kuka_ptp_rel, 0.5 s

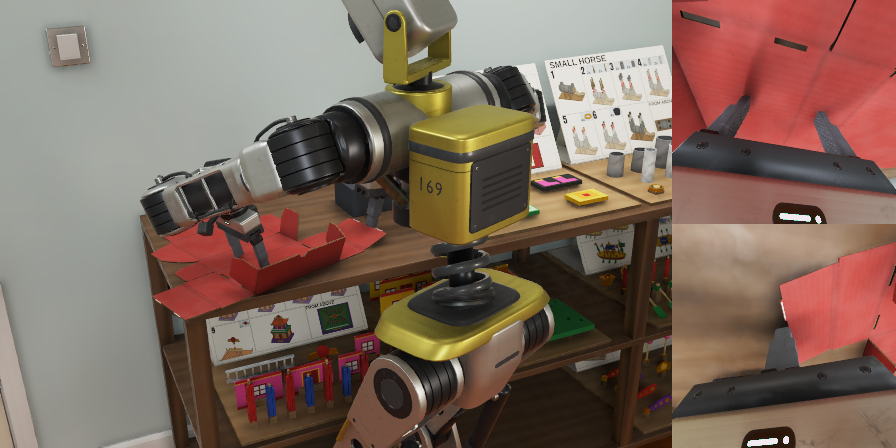R joints 53 60 -72 102 71 -67 41, 438 -268 27, 14 17 -98, 0 99 17, 0. L joints 64 19 -81 71 76 -71 -41, 498 32 17, 0 -25 -97, 100 -1 0, 90. Torso joints 392. Base. Camera -781 866 718, 71 -59 -38, -66 -75 -4

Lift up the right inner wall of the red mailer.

R: PTP_REL {A1 -3.36, A2 2.71, A3 5.14, A4 -2.58, A5 17.45, A6 6.79, A7 -13.54}
R: GRIP(0.3)
L: PTP_REL {A1 -0.01, A2 -0.08, A3 0.02, A4 -0.23, A5 0.08, A6 0.01, A7 -0.17}
